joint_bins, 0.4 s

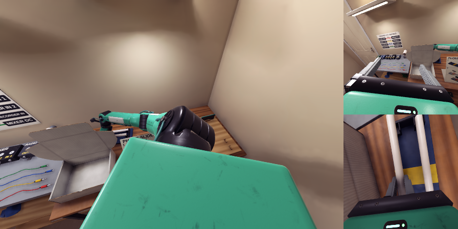R joints 37 35 -27 46 -114 64 -35, 700 -475 76, 28 30 -91, 37 -91 -18, 20. L joints 38 46 -2 143 -111 75 -3, 483 194 649, 72 -64 -27, -69 -61 -39, 110. Torso joints 907. Base. Head -78 45. Camera 73 -80 851, 15 -69 -71, -98 -21 0

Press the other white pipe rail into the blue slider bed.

129 126 128 124 128 126 126 0 128 128 128 128 128 128 128 255 128 128 128 128 128 128
